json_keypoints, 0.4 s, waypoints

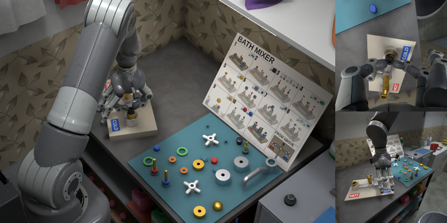R 518 316 101, -1 0 -100, -91 41 1, 12, tips 0 -21 158, 30 100 174, 0 14 160, -30 100 173. Base. Camera -219 -719 1343, 47 53 -71, 75 -66 0
{"arm": {"points": [519.2, 315.9, 221.3, 532.7, 309.3, 101.2, 503.5, 322.5, 101.4], "thumb": [0.0, -21.3, 158.3], "index": [30.3, 100.1, 173.5], "middle": [0.0, 14.1, 160.0], "ring": [-30.3, 100.3, 173.4]}, "base": [0.0, 0.0, 0.000]}

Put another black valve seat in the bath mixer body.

{"arm": {"points": [518.8, 316.2, 213.0, 526.9, 312.1, 92.9, 508.7, 320.3, 93.0], "thumb": [0.0, -18.3, 156.0], "index": [30.3, 100.0, 173.6], "middle": [0.0, 9.3, 157.6], "ring": [-30.3, 100.8, 173.4]}}
